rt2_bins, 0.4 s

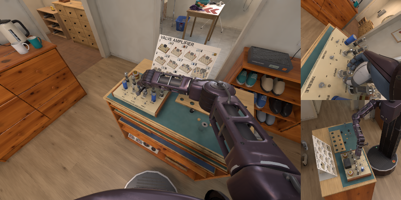R 587 83 103, 9 -15 -98, 75 66 -3, 28, tips 13 19 105, 20 60 106, 5 59 105, -8 33 56, -18 33 49. Base. Head 5 52. Camera 127 5 615, 61 5 -79, 8 -100 0

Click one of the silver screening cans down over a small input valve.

0 113 100 169 124 125 136 123 128 122 128 128 133 128 128 133 128 128 128 128 128 128 128 128 128 128 128 128
